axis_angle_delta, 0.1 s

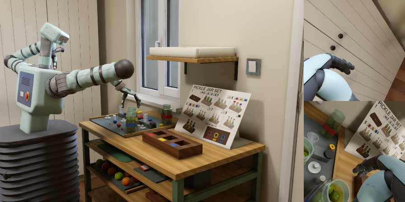R 444 -253 165, 0 -1 -100, 83 -55 1, 74, tips 13 -4 104, 18 82 106, 4 83 105. L 305 468 346, 0 -1 -100, -41 -91 1, 81, tips 13 10 103, 18 -89 104, 3 -90 105. Base. Camera -529 -1642 525, 62 76 -19, 78 -63 -1

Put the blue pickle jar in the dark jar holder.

right position: 0.0 0.0 -0.8; rotation: -0.05 0.11 -0.99 0.5; gripper: 7.4; thumb: 0.0 0.1 0.0; index: 0.0 0.0 0.0; middle: 0.0 0.0 0.0
left position: 0.0 0.0 0.0
base: 0.0 0.0 0.0
